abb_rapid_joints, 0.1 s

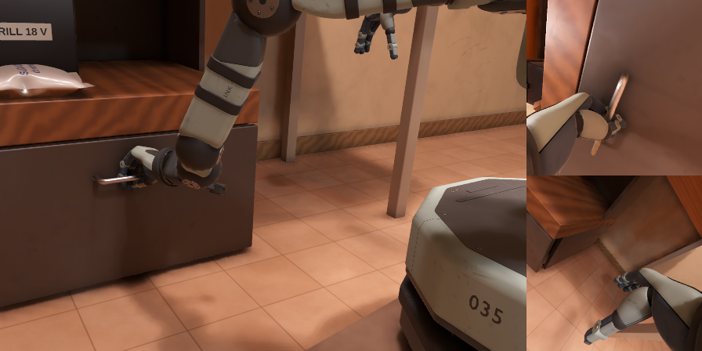R joints 137 -5 61 107 59 -1 20, 464 40 457, 0 0 -100, 100 0 0, 81, tips 13 -10 103, 18 89 104, 3 90 105, -11 90 102. L joints 83 49 9 69 -44 44 -65, 557 517 210, 53 35 -77, -83 0 -56, 0, tips 11 -42 102, 18 -38 104, 3 -37 104, -10 -39 100. Torso joints 164. Camera -291 786 546, 79 -51 -33, -53 -85 5
T_ROB_R: MoveAbsJ [137.0,-4.9,61.4,106.9,59.1,-1.3,19.7], vmax, fine, tool0;
T_ROB_R: g_MoveTo 80.6;
T_ROB_R: Set_thumb [12.5,-10.3,103.3];
T_ROB_R: Set_index [17.8,89.0,104.3];
T_ROB_R: Set_middle [3.3,89.6,105.3];
T_ROB_R: Set_ring [-10.6,89.9,102.2];
T_ROB_L: MoveAbsJ [83.4,48.8,8.6,69.5,-43.8,43.9,-65.1], vmax, fine, tool0;
T_ROB_L: g_MoveTo 0.0;
T_ROB_L: Set_thumb [11.2,-42.0,101.7];
T_ROB_L: Set_index [17.8,-38.1,104.1];
T_ROB_L: Set_middle [2.6,-37.5,103.9];
T_ROB_L: Set_ring [-9.8,-38.9,99.8];
Set_torso [164.1];

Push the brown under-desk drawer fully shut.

T_ROB_R: MoveAbsJ [137.0,-4.8,61.4,107.0,59.1,-1.3,19.7], vmax, fine, tool0;
T_ROB_L: MoveAbsJ [81.0,46.9,11.3,64.4,-41.6,43.6,-61.9], vmax, fine, tool0;
T_ROB_L: Set_thumb [17.0,-68.0,85.1];
T_ROB_L: Set_index [14.8,-18.3,92.6];
T_ROB_L: Set_middle [4.8,-30.1,99.5];
T_ROB_L: Set_ring [-9.8,-38.8,99.7];
